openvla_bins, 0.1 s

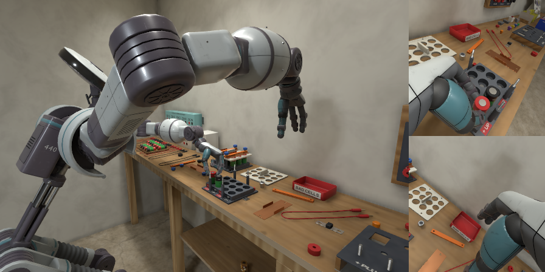R 308 -20 800, 3 98 21, 70 -17 70, 119, tips 21 -14 152, 30 130 154, 6 130 155. L 40 176 1059, -8 86 -50, -100 -9 1, 11, tips 22 -37 153, 25 -81 154, 9 -56 79. Base. Camera 464, -3 -98 -20

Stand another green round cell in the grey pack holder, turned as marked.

128 128 128 128 128 128 255 128 128 128 128 128 128 128 128 128 128 128 128 128 128 128 0 128 128 128 128 128 128 128 128 128 128 128 128
